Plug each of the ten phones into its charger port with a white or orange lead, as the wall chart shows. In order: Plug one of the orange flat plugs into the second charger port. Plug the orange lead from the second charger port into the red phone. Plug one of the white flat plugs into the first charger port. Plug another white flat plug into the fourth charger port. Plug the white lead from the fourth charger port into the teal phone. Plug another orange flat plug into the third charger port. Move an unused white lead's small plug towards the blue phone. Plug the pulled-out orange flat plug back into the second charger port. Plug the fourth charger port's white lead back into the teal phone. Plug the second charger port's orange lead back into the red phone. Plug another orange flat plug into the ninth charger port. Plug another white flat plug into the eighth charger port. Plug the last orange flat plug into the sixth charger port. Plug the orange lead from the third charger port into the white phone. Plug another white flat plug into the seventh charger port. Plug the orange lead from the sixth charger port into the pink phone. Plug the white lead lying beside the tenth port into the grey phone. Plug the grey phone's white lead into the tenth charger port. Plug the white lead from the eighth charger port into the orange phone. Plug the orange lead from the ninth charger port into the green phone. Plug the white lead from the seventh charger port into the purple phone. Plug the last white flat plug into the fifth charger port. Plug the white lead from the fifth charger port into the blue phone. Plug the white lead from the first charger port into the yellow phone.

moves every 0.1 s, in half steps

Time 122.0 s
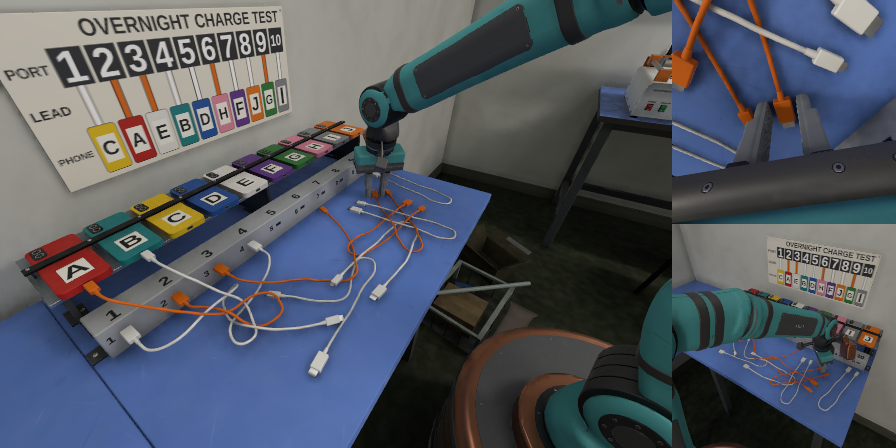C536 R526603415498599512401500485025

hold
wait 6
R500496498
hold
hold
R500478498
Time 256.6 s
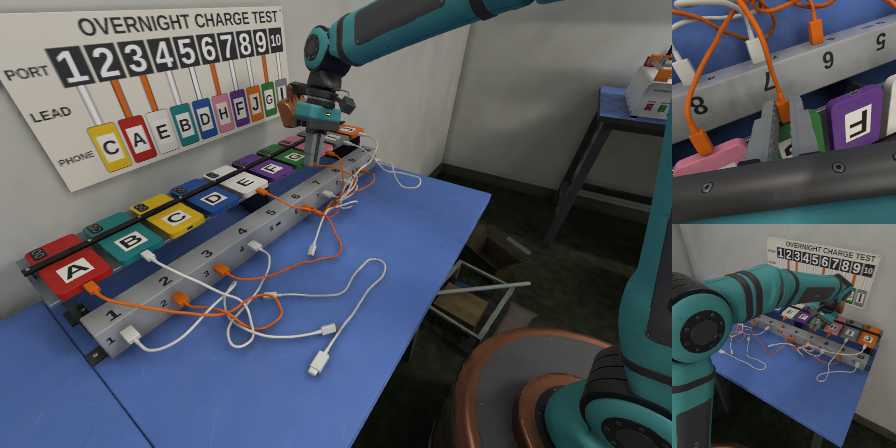C536 R486580410480594474445467423012

hold
R498498502502500502510
R500496500502500502506
hold
R507494497
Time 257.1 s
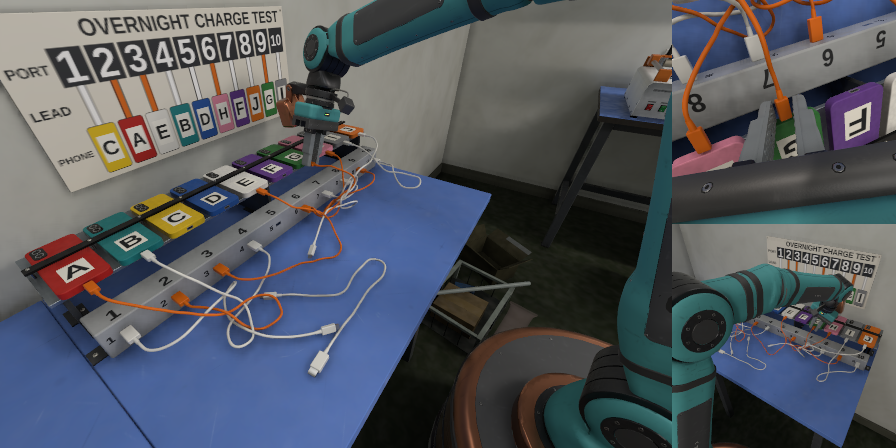C536 R486580411479594474445467423018

R510480500
R510462500502498500500
R508440490500488500500
R507430471498472498500
R504448435495444493500
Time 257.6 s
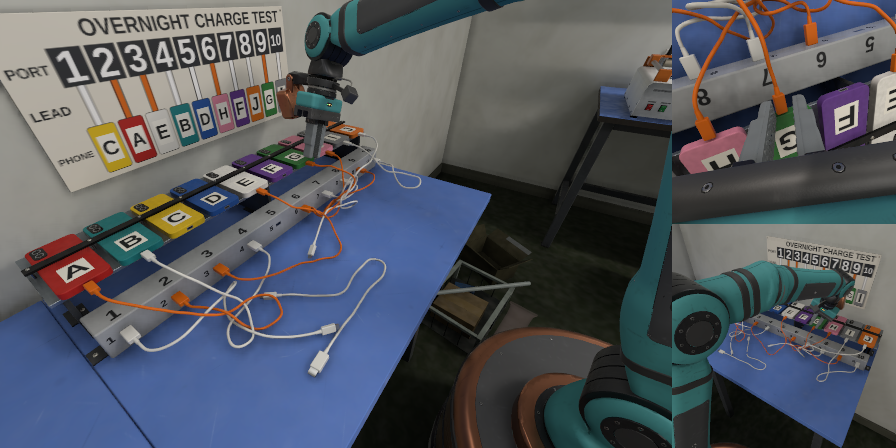C536 R487573410480594474449467421018

R503478404492420488500
R502506382492400482500
R500520373492392480500
R502526371495388478500
R502528373498386479500
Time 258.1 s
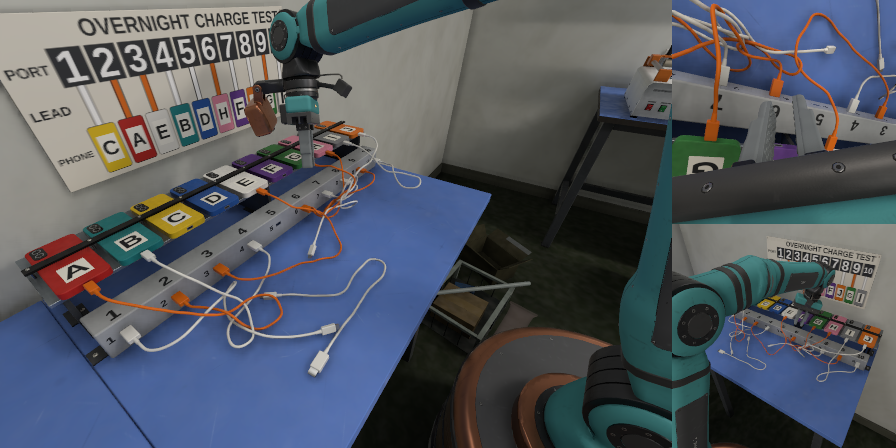C536 R487573390509594467499467406018

R501528375500386480500
R500532381504386480500
R499546393506388481500
R498560407508390481500
R498572426510400484500
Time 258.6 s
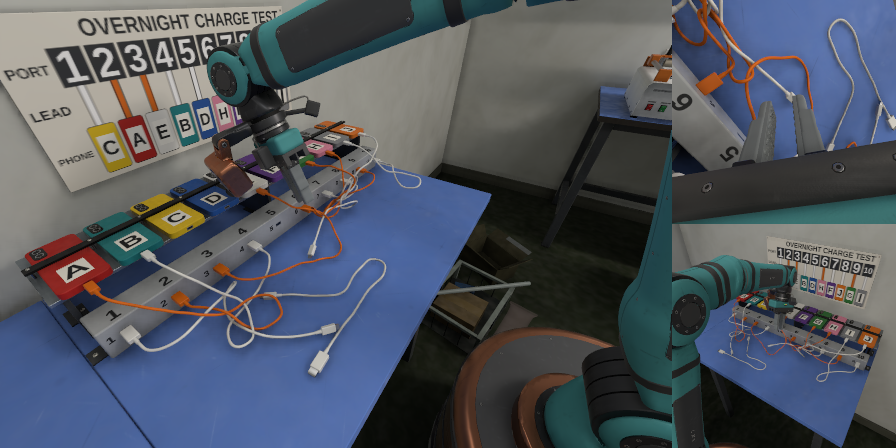C536 R487580368539591488559465427018

R497574442511414488500
R498566461508436493500
R499554475505460497500
R501534488502478498500
hold
